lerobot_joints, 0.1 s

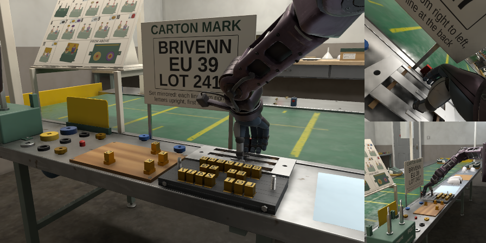R joints 88 46 -120 97 -139 44 -100, 550 -190 11, -2 1 -100, 100 2 -2, 50, tips 12 8 105, 18 70 105, 3 71 105, -11 71 102, -23 72 92. Torso joints 612. Base. Camera -54 -371 242, 84 48 -24, 49 -87 -1
{"j1.pos": 87.5, "j2.pos": 45.9, "j3.pos": -119.8, "j4.pos": 97.5, "j5.pos": -139.2, "j6.pos": 43.5, "j7.pos": -99.6, "grip.pos": 62, "thumb_x.pos": 12.4, "thumb_y.pos": 8.0, "thumb_z.pos": 104.7, "index_x.pos": 17.7, "index_y.pos": 70.2, "index_z.pos": 105.4, "middle_x.pos": 3.0, "middle_y.pos": 71.0, "middle_z.pos": 105.0, "ring_x.pos": -10.6, "ring_y.pos": 70.9, "ring_z.pos": 102.4, "little_x.pos": -22.9, "little_y.pos": 72.3, "little_z.pos": 92.0, "t1.pos": 612.0, "forward.pos": 0.0, "left.pos": 0.0, "turn_left.pos": 0.0}

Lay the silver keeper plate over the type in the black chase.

{"j1.pos": 87.5, "j2.pos": 46.2, "j3.pos": -119.8, "j4.pos": 98.0, "j5.pos": -139.5, "j6.pos": 43.7, "j7.pos": -99.4, "grip.pos": 53, "thumb_x.pos": 12.4, "thumb_y.pos": 11.5, "thumb_z.pos": 104.7, "index_x.pos": 17.7, "index_y.pos": 66.0, "index_z.pos": 105.4, "middle_x.pos": 3.1, "middle_y.pos": 66.4, "middle_z.pos": 105.0, "ring_x.pos": -10.6, "ring_y.pos": 66.7, "ring_z.pos": 102.4, "little_x.pos": -22.9, "little_y.pos": 68.3, "little_z.pos": 92.0, "t1.pos": 612.0, "forward.pos": 0.0, "left.pos": 0.0, "turn_left.pos": 0.0}
